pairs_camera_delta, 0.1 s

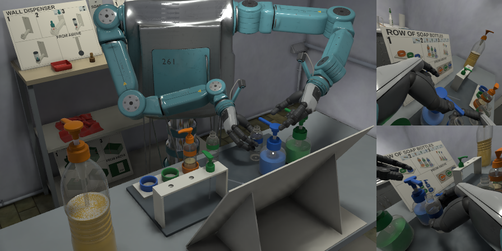R 204 48 1212, 77 63 -9, -45 44 -78, 31, tips 15 23 124, 24 69 125, 6 69 125. L 252 -20 1108, -81 53 24, -5 -48 88, 50, tips 15 -4 124, 15 -94 125, 7 -44 75. Base. Camera 707, -2 -88 -48

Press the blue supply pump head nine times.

R: grip=-15 thumb thumb_x=+2 thumb_y=+24 thumb_z=-7 index index_x=-2 index_y=-12 index_z=-3 middle middle_x=+0 middle_y=-13 middle_z=-5 | L: grip=-9 thumb thumb_x=+0 thumb_y=-6 thumb_z=+0 index index_x=+0 index_y=+6 index_z=+0 middle middle_x=+0 middle_y=+0 middle_z=+1 | base forward=+0 left=+0 turn_left=+0.0
